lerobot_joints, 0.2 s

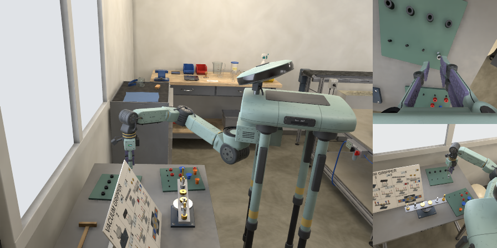R joints 35 104 -79 94 -75 100 36, 727 122 100, -1 0 -100, 44 -90 -1, 25. Torso joints 616. Base. Camera 183 1428 860, 19 -91 -36, -98 -21 4
{"j1.pos": 35.3, "j2.pos": 103.7, "j3.pos": -78.9, "j4.pos": 94.2, "j5.pos": -74.9, "j6.pos": 99.7, "j7.pos": 35.6, "grip.pos": 21, "t1.pos": 616.0, "forward.pos": 0.0, "left.pos": 0.0, "turn_left.pos": 0.0}

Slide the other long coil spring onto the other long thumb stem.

{"j1.pos": 35.9, "j2.pos": 102.6, "j3.pos": -80.3, "j4.pos": 93.9, "j5.pos": -76.7, "j6.pos": 98.5, "j7.pos": 34.2, "grip.pos": 21, "t1.pos": 616.1, "forward.pos": -0.1, "left.pos": -0.1, "turn_left.pos": 0.0}
